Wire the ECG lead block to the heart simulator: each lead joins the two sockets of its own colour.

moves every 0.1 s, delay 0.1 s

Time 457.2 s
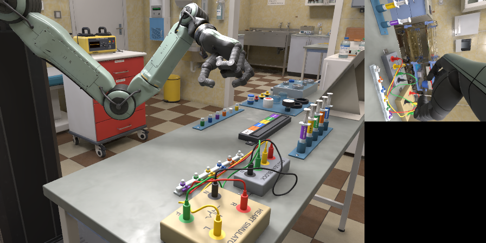C519 R526542436478571433591489459028t522524629i522588631m508553590r487548579e451565480

hold
hold
hold
hold
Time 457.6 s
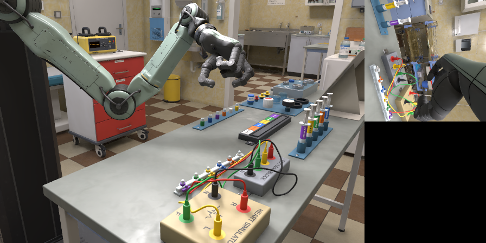C519 R526542436478571433591489459028t522524629i522588631m508553590r487548579e451565480

done
